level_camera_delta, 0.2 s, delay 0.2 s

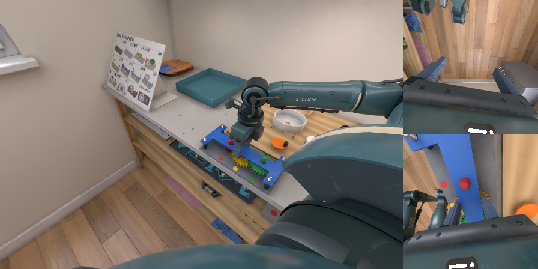R 134 410 384, 0 100 0, 67 0 74, 45. L -370 305 -31, 0 100 0, -81 0 -59, 110. Base. Head -36 42. Camera 455, 0 67 75, 100 0 0

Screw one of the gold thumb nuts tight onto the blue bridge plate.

R501489501500499500513 L500500500 B500500500
